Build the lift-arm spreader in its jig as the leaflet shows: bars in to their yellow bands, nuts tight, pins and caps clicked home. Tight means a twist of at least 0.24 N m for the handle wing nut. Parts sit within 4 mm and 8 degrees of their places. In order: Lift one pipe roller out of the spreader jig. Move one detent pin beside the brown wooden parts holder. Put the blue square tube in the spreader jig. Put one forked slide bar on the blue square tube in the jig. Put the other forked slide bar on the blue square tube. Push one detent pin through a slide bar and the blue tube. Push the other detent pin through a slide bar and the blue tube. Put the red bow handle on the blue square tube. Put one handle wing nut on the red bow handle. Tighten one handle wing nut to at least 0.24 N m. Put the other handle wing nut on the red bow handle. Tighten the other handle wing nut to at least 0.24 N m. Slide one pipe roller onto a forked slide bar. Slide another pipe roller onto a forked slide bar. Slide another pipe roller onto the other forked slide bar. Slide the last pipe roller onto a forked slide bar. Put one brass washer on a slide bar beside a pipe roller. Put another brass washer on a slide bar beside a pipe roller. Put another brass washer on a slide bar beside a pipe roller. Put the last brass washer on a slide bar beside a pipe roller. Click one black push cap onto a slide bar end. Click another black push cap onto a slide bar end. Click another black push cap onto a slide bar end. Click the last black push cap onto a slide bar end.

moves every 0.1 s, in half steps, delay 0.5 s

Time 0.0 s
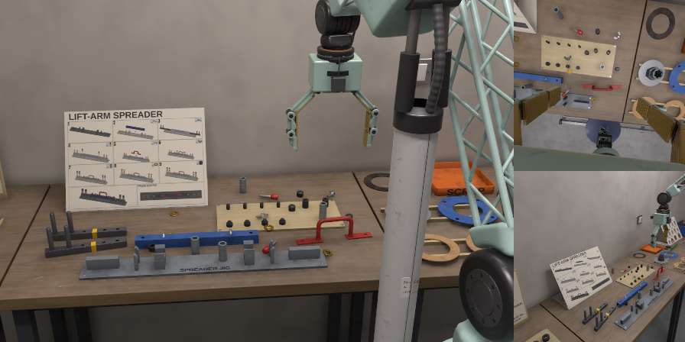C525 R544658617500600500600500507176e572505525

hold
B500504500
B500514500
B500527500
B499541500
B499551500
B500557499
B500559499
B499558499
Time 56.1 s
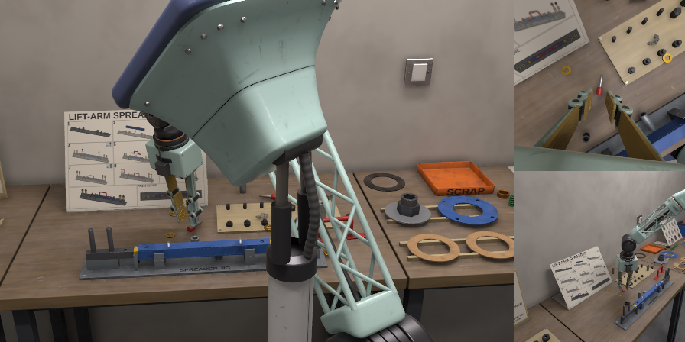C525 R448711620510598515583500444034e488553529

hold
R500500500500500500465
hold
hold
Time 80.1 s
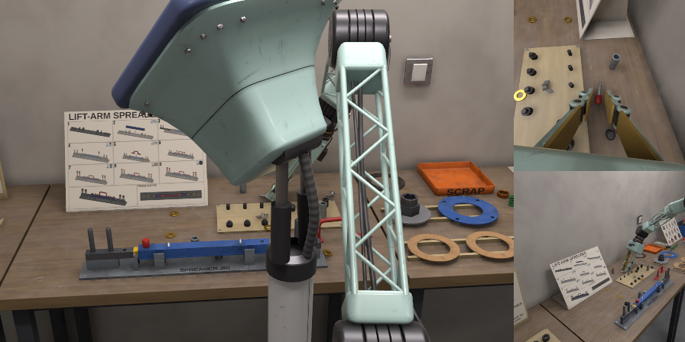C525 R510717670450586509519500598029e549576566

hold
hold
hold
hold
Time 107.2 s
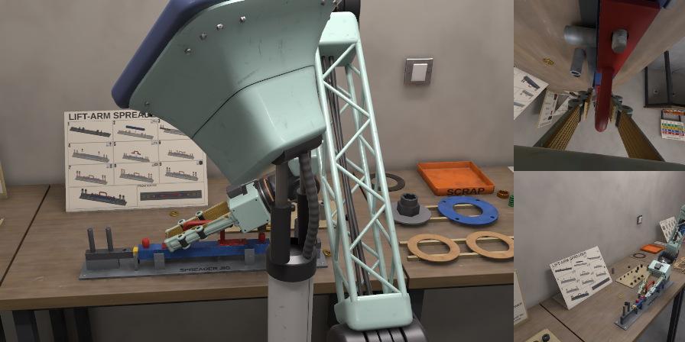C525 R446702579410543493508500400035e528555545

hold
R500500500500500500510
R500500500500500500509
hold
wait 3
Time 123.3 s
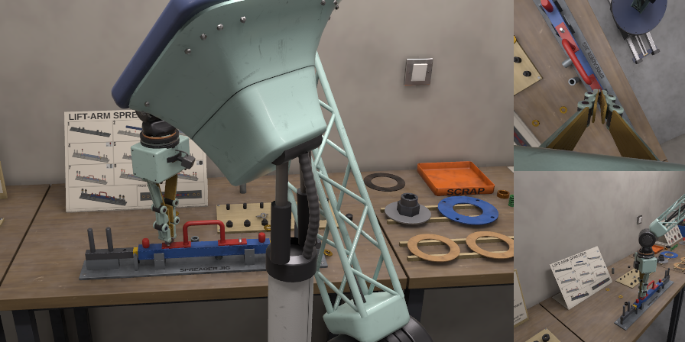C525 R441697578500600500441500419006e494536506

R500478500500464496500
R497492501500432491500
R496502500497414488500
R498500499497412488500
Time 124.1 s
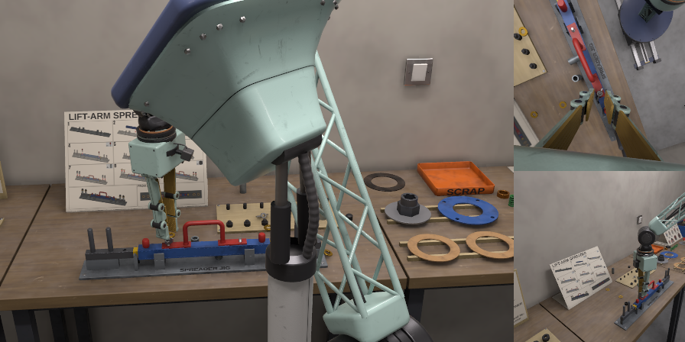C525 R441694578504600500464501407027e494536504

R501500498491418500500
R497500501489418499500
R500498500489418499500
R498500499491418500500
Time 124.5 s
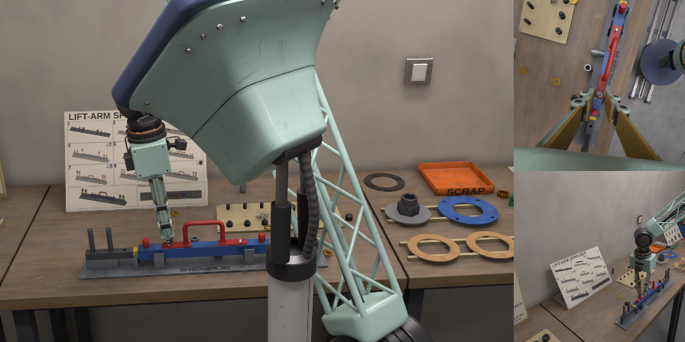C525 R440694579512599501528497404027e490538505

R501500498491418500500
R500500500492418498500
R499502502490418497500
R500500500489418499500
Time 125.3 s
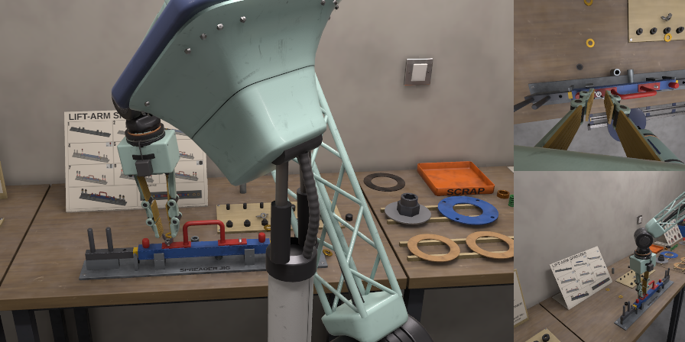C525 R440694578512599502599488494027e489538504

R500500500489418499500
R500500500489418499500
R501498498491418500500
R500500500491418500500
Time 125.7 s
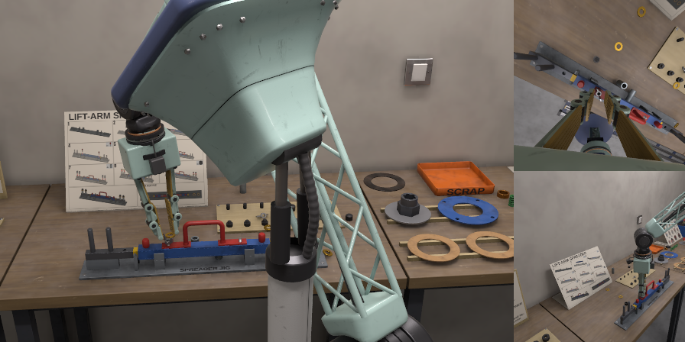C525 R440694578511599502584489553027e489538505

R500500500490418497500
R500500500490418497500
R500500500489418499500
R500500500491418500500
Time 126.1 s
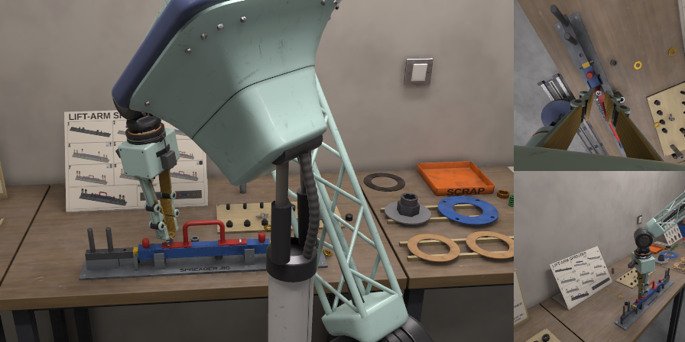C525 R440694578512599501539494592027e489538505

R499500502491418500500
R500500500489418499500
R500500500489418499500
R500502500490418497500
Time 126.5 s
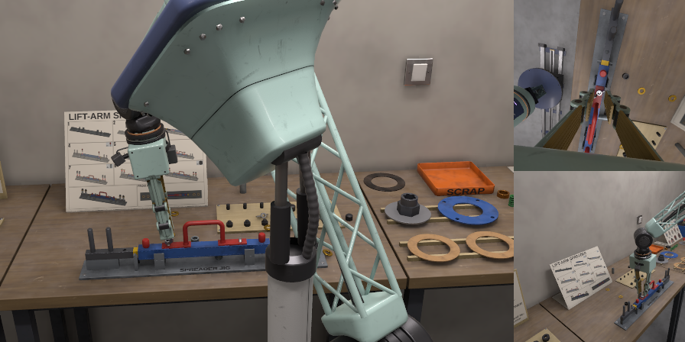C525 R440694578512599501479501598027e489538505

R500498500492418498500
R500500500491418500500
R501500498489418499500
R500500500489418499500
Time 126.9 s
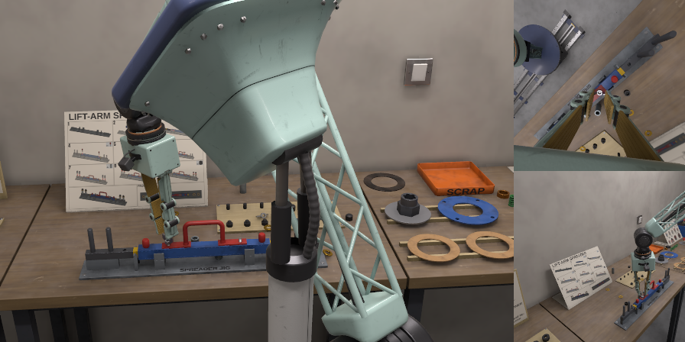C525 R440694578511599500427508568027e489538505

R499500502489418499500
R500506500494436499500
R500522500497470501500
R500526500
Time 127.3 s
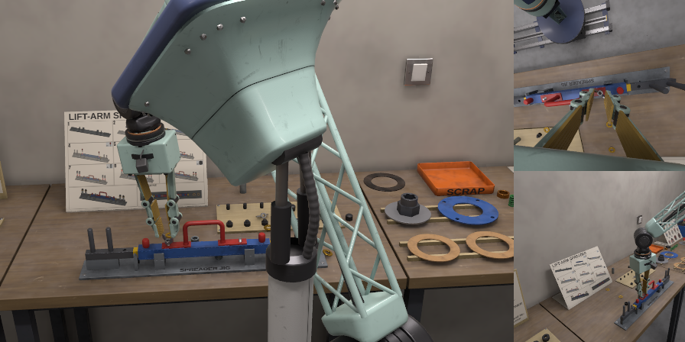C525 R440694578512599501402512513027e489538505

R500514500500500500500
hold
R500500500
hold
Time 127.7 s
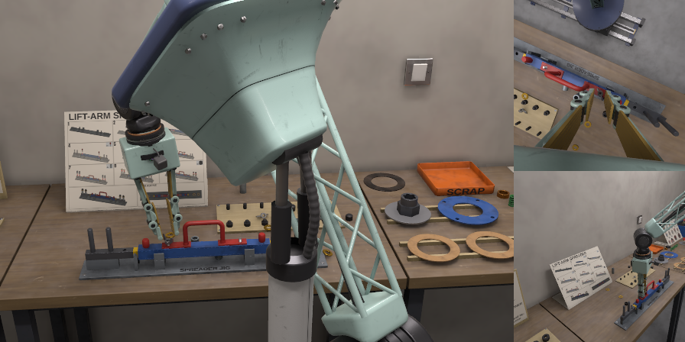C525 R440695578512599501408511462027e489538505

hold
R503500499500528513481
R504500500501556525500
R508496502501574521500
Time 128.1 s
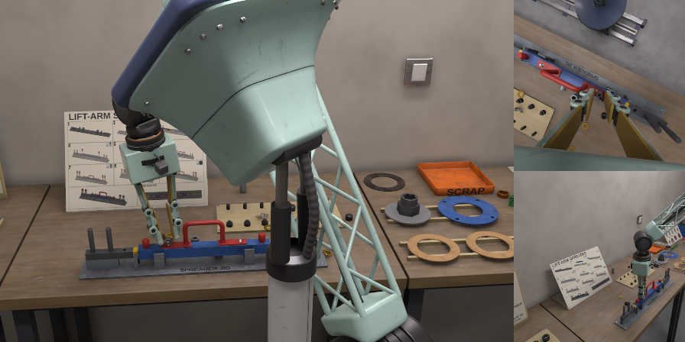C525 R440697578512599501408511462027e488539506

R502498501500582509500
R500500500500584500500
R500500500501582498500
R498500499500582500500
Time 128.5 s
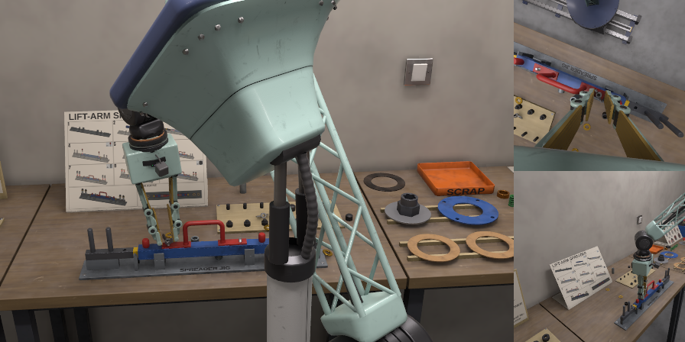C525 R440698578507600500404507474027e489539506

R500500500500582500497
R500500500500582500500
R499500502500582500500
R497500501500582500500
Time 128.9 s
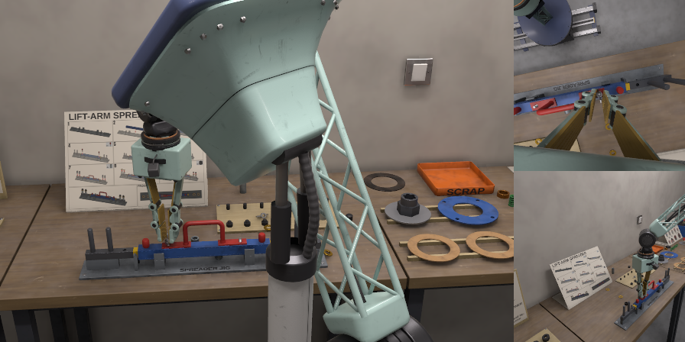C525 R441698578500600500405500532009e494536506

R497498501500582500500
R499498502500582500500
R499498502499582502505
R499498502500582500500
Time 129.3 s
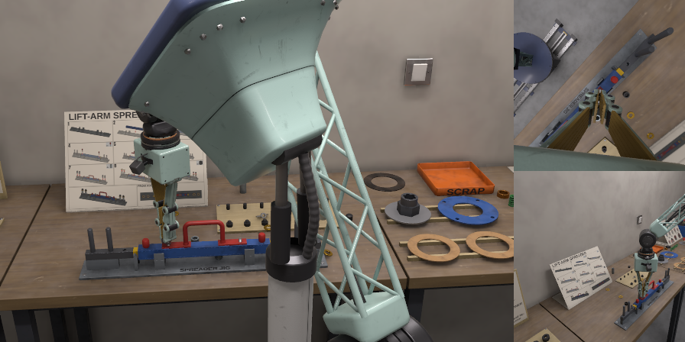C525 R441698578500600500441500581003e494536506

R497498501500582500500
R498500499500582500500
R500502500502584501497
R502502501500582500496
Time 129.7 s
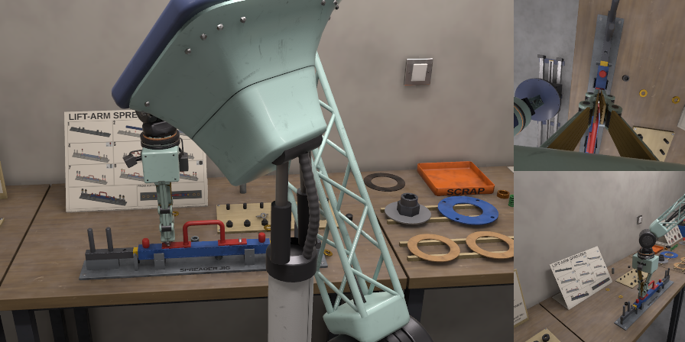C525 R441698578500600500497500600003e494536506

R502500501500582500500
R500500500500582500500
R500500500500582500500
R500500500500582500500
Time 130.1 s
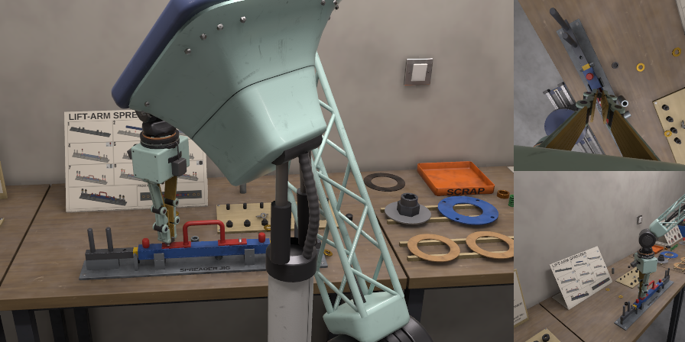C525 R441698578500600500555500583011e494536506

R500500500500584500500
R500500500500584500500
R500500500500582500500
R500500500500582500500
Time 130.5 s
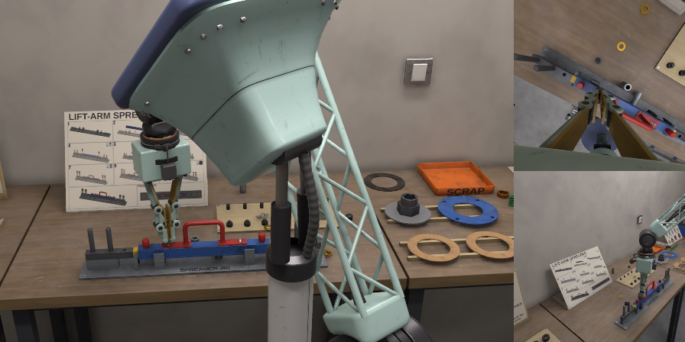C525 R441698578500600500593500537005e494536506

R500500500500582500500
R500500500500582500500
R500500500500582500500
R499500502500582500500
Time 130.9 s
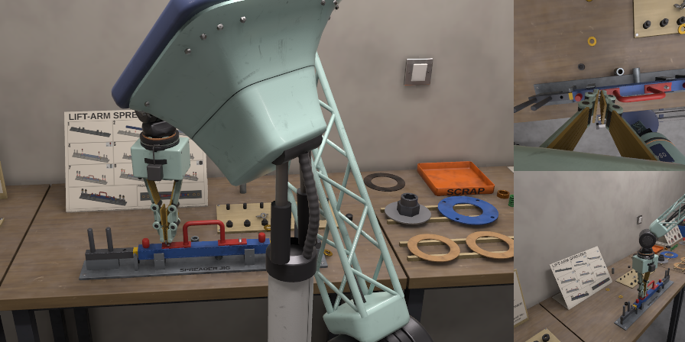C525 R441698578500600500597500476005e494536506

R499500502500582500500
R500500500500582500500
R500500500502582501500
R499500502502582501500
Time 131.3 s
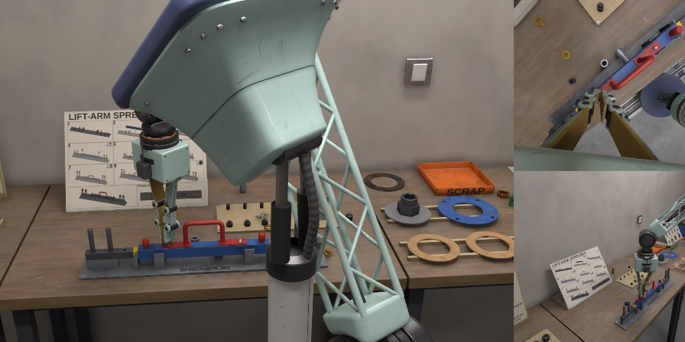C525 R441698578501600500567500425005e494537506

R499500502500584500500
R499500502500584500500
R500500500500582500500
R500500500500560500500
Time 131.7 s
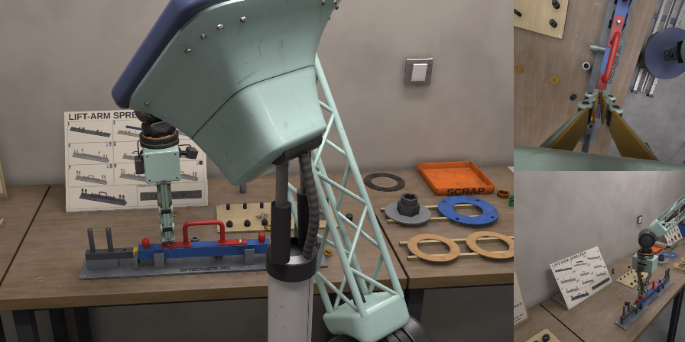C525 R441698578501600500512500401005e493537506

R500500500500528500500
hold
hold
R500498500500500500521
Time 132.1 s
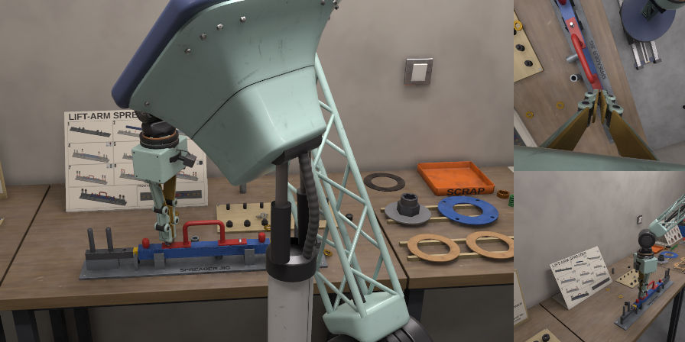C525 R441698578501600500452500412005e493537506

R500486500
R500476500500494500500
R500480500500464496500
R497492501500432491500
R497500501499414488500
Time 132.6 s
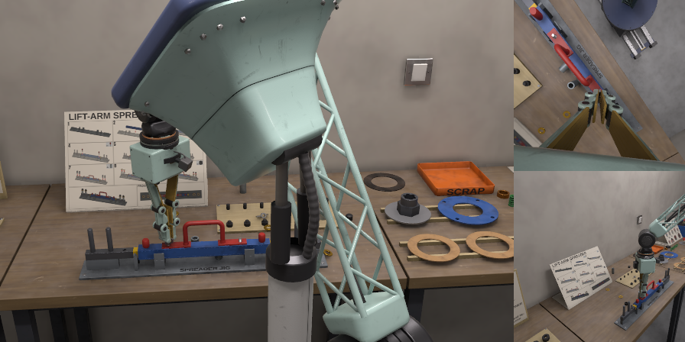C525 R441698578500600500436500423005e493537506

R498500499496412489500
R497502501495412488500
R497502501493414488500
R498500499493416492500
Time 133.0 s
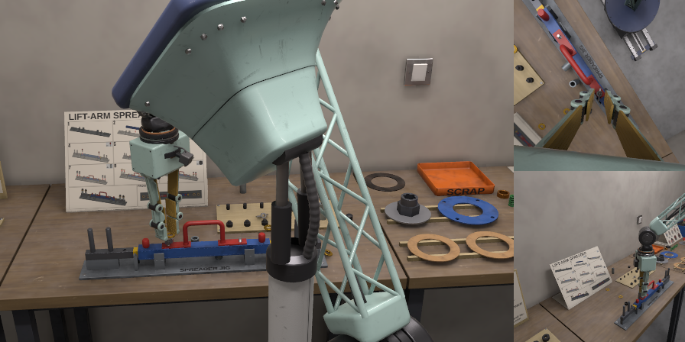C525 R441694578501600500444501417027e494536504

R500500500491416496500
R500500500490418497500
R500502500489418499500
R500500500489418499500
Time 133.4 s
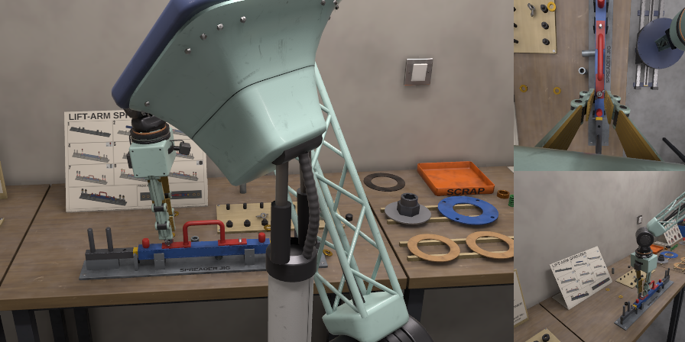C525 R440694578509600501505500400027e491537505

R500498500491418500500
R498500499491418500500
R501500498489418499500
R500500500490418497500
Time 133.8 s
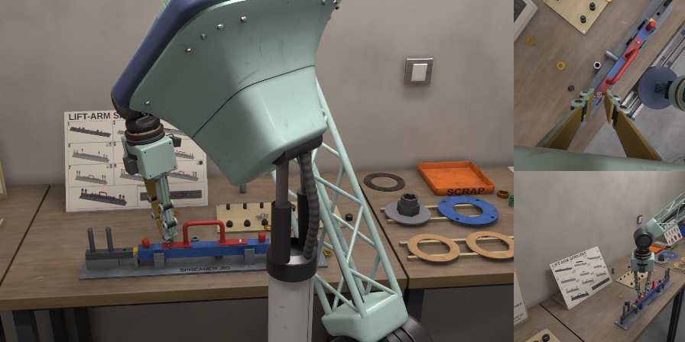C525 R440694578513599501562493422027e489538505

R500500500490420497500
R500500500491420500500
R499500502491418500500
R500500500489418499500
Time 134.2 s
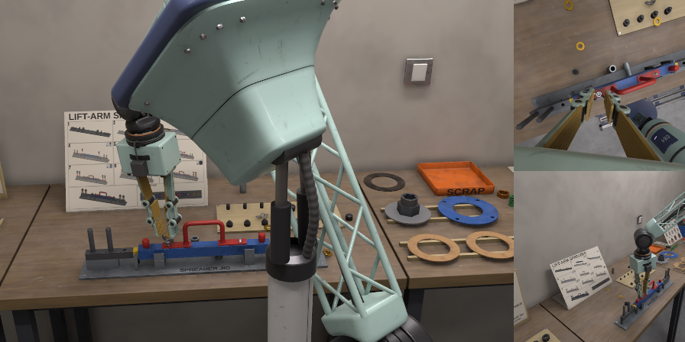C525 R440694578512599501595489472027e489538505

R500500500489418499500
R502500501489418499500
R501498498491418500500
R500500500492418498500
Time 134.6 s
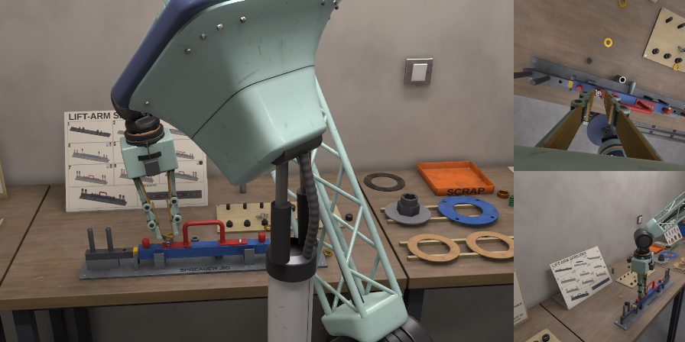C525 R440694578512599501594488532027e489538505

R500500500490418497500
R500502500489418499500
R500500500489418499500
R500500500491418500500
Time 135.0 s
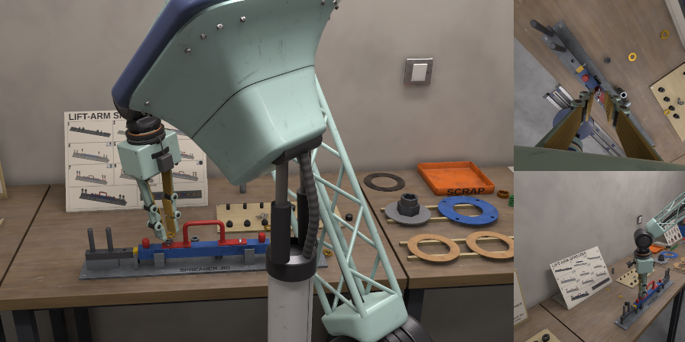C525 R440694578512599501559492581027e489538505

R498500499491418500500
R500500500489418499500
R500500500490418497500
R500500500492418498500
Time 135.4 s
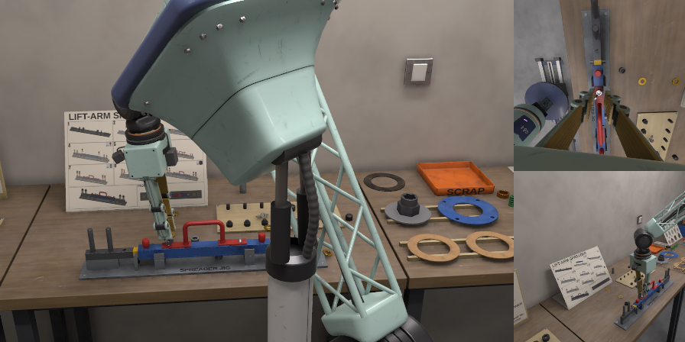C525 R440694578512599501502499600027e489538505

R500500500491418500500
R500500500489418499500
R500500500489418499500
R500498500489418499500
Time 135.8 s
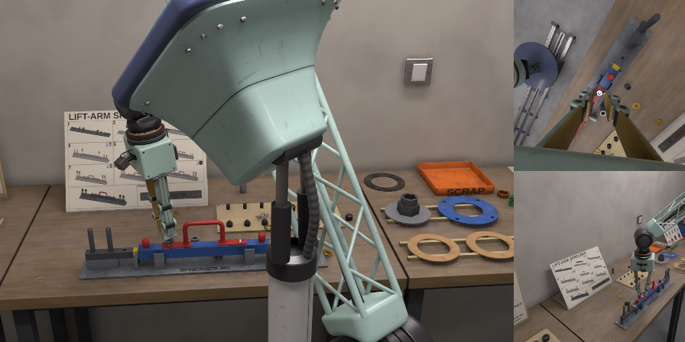C525 R440694578511599501444506583027e489538505

R502500501491418500500
R500502500491418500500
R500508500494436499500
R499522502496468498500
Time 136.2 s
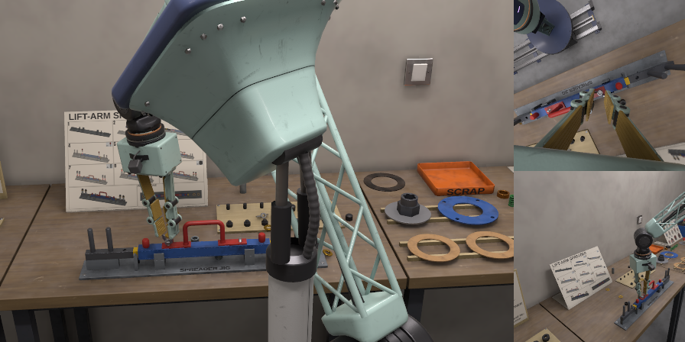C525 R440694578512599501407511536027e489538505

R500526500
hold
hold
hold
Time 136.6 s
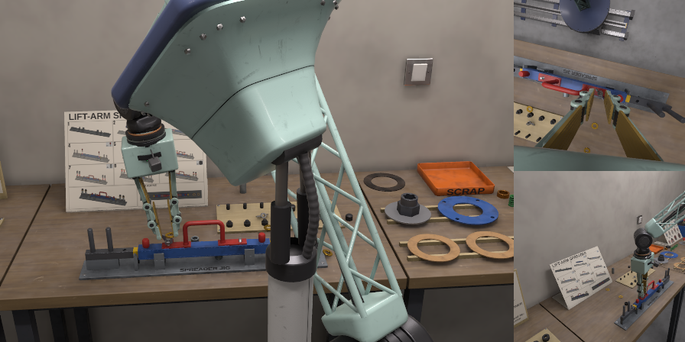C525 R440694578512599501404511475027e489538505

hold
R502500501500528513481
R504500500501556525500
R506498501503574521500
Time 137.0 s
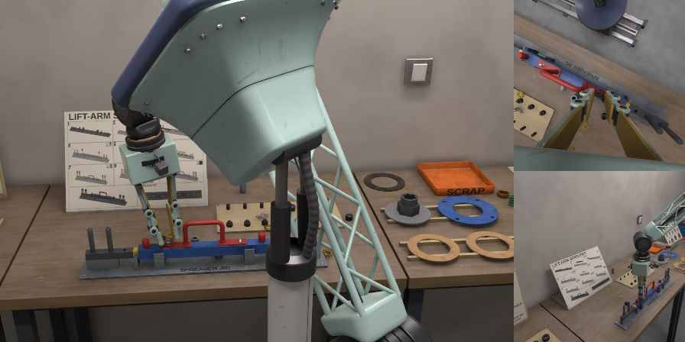C525 R440698578512599501408512461027e487539507

R502498501502580510500
R499498502498584499500
R500500500496584498500
R500500500500584500500
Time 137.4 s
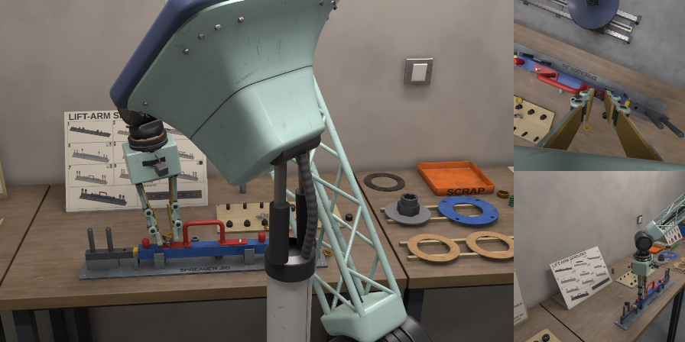C525 R440698578507600500404507474027e489539507

R500500500500582500500
R498500499500582500500
R499500502500582500500
R499500502500582500500
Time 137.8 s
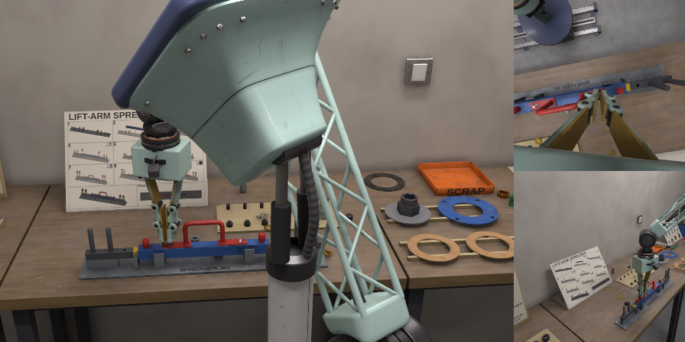C525 R441698578500600500405500532006e494536506

R499500502500582500500
R500500500500582500500
R500500500500582500500
R499500502500582500500
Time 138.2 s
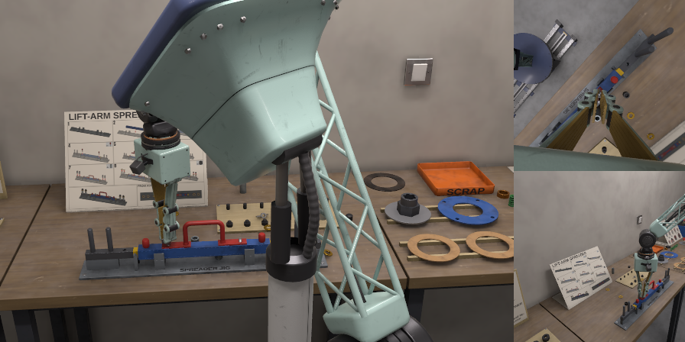C525 R441698578500600500441500581006e494536506

R499500502500582500500
R499500502500582500500
R500500500500584500500
R500500500500584500500
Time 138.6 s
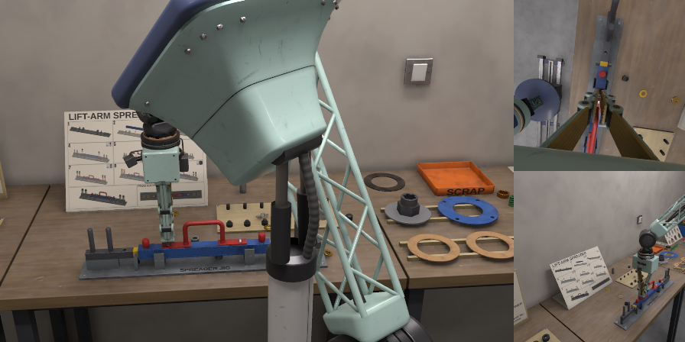C525 R441698578500600500497500600006e494536506

R500500500500582500500
R502500501500582500500
R500500500500582500500
R500500500500582500500
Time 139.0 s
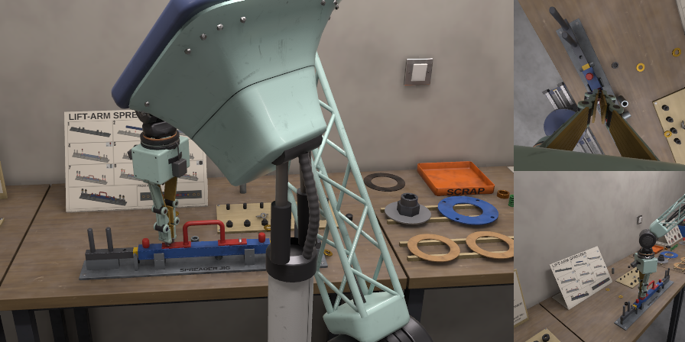C525 R441698578500600500555500584006e494536506

R500500500500582500500
R500500500500582500500
R500500500500582500500
R500500500500582500500
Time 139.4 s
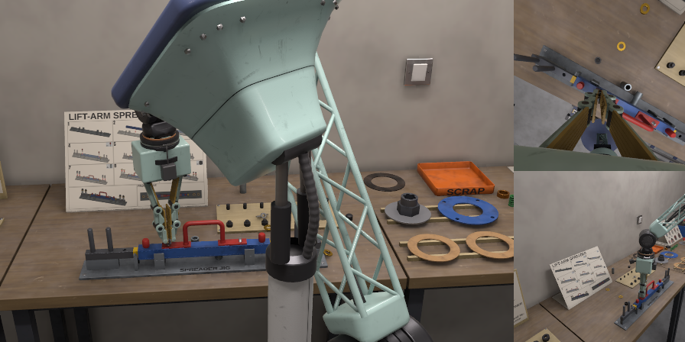C525 R441698578500600500593500537006e494536506

R500500500500582500500
R500500500500582500500
R500500500500582500500
R500500500500584500500
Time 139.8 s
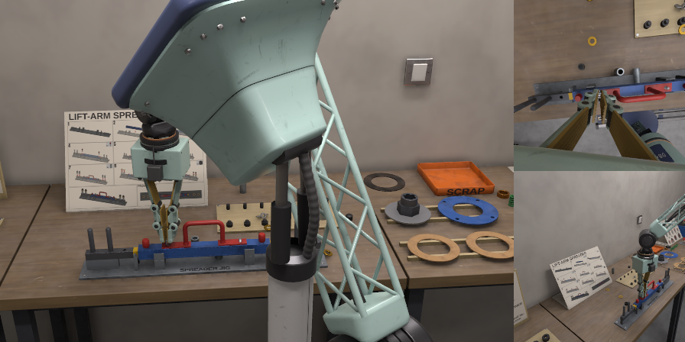C525 R441698578500600500597500477006e494537506

R500500500502584501500
R499500502502582501500
R497500501500582500500
R499500502500582500500
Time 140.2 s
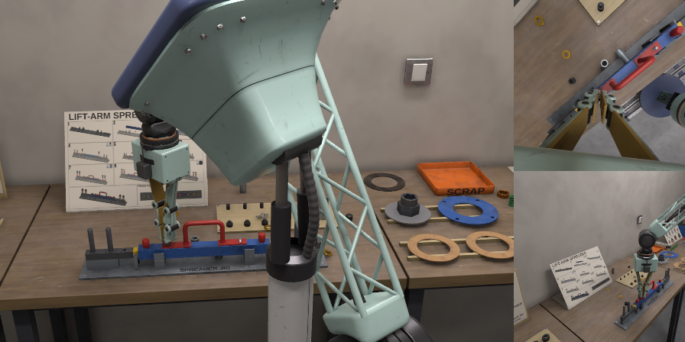C525 R441698578501600500567499426006e493537506

R500500500500582500500
R500500500500582500500
R499500502500582500500
R500500500500562500500
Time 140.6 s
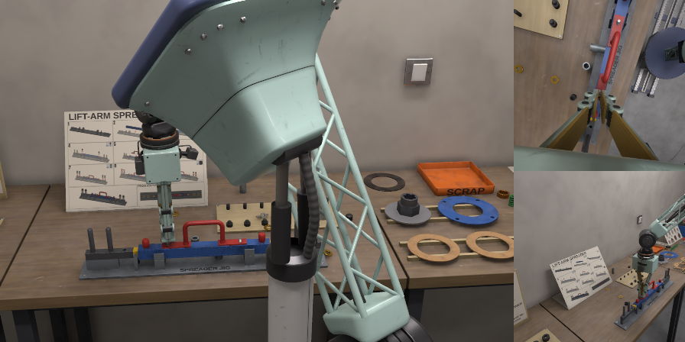C525 R441698578501600500512500401006e494537506

hold
R502500501500506500500
hold
hold
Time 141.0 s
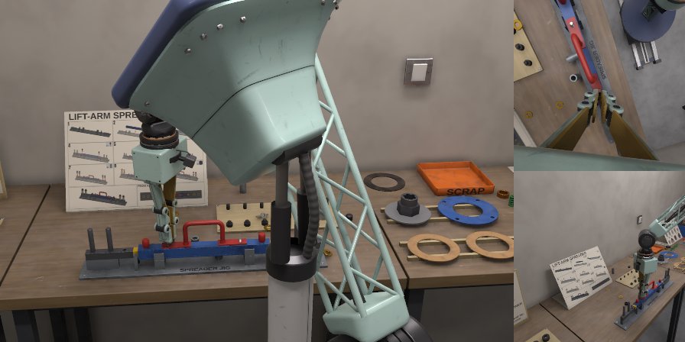C525 R441698578501600500453500412006e493537506

R500498500500500500521
R500486500
R500476500500494500500
R500480500500464496500
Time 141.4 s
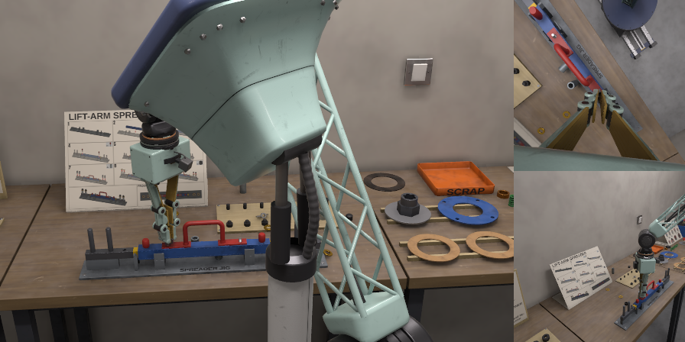C525 R441698578500600499436500423006e493537506

R497494501500432491500
R496500500499414488500
R498500499497412488500
R498500499495412488500
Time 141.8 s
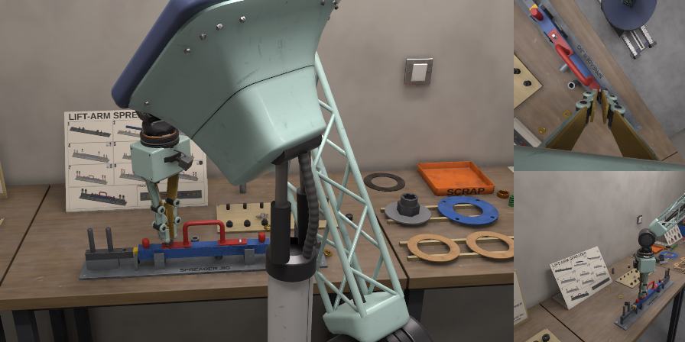C525 R441696578500600499436500423018e494537506

R497502501493414488500
R497500501493416492500
R498500499491418496500
R501500498489418499500
